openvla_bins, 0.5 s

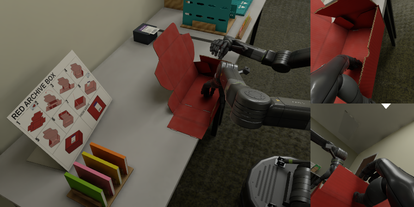R 313 -227 1285, -46 81 -37, -18 -49 -85, 37, tips 15 21 125, 21 72 126, 4 73 126, -13 73 122, -27 75 109. L 284 -17 1213, 9 85 53, 28 49 -83, 96, tips 16 7 124, 21 -106 124, 4 -106 125, -12 -107 122, -28 -105 102. Base. Camera 1647, -3 -72 -69

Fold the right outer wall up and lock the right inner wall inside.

128 132 137 182 148 105 0 130 158 120 127 114 124 128 119 125 128 125 128 128 125 128 128 128 128 128 128 128 254 128 128 128 128 128 128 129 127 128 128 128 128 128 128 128 128 128 128
